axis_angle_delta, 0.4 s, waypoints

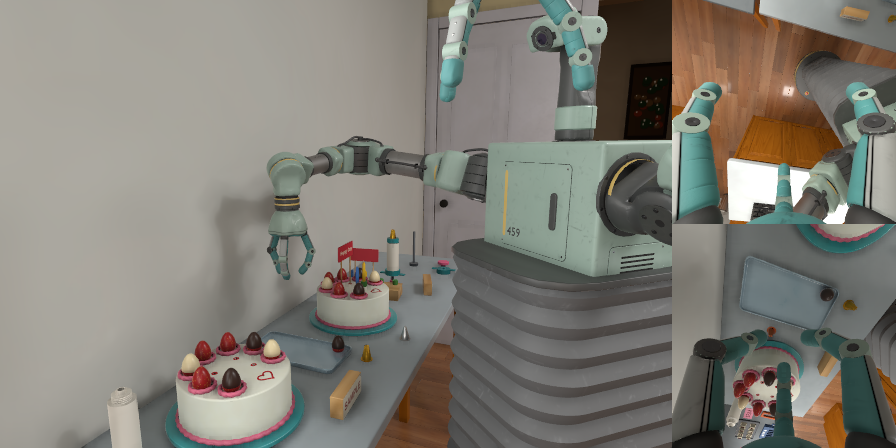R 472 -381 222, 0 0 -100, -58 82 0, 45, tips 0 -31 146, 26 15 146, -26 15 146. L 381 245 582, 0 0 -100, 0 -100 0, 142, tips 0 82 147, 71 -41 147, -71 -41 147. Base. Camera 667 632 522, -29 -94 -18, -95 30 -2

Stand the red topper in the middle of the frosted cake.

right position: -10.4 -11.1 3.1; rotation: -0.05 0.01 -1.00 3.6; gripper: 4.6; thumb: 0.0 0.0 0.1; index: 0.1 0.0 0.0; middle: -0.1 0.0 0.0
left position: -0.1 -0.1 0.0; rotation: 0.70 -0.72 -0.03 0.1
base: 0.0 0.0 0.0
